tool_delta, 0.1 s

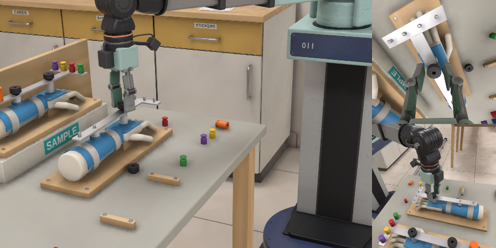R -152 416 1191, 0 100 0, 67 0 -74, 34. Camera 516, -1 37 93, 100 2 0

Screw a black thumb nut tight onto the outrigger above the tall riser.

R500500500500500427500
